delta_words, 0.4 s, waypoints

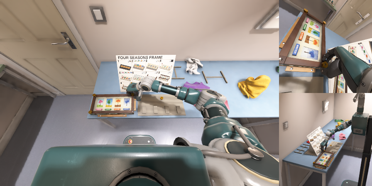R -56 662 336, 0 100 1, -93 -1 36, 25, tips 14 26 124, 23 67 125, 6 67 125, -9 40 66, -21 39 59. Base. Head 0 62. Camera 1496, 0 88 47, 100 0 0

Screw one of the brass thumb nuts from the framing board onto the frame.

R right 3 away 1 ccw 27 open 3t501498500i500502500m501500499r500500500l500500500 B500500500
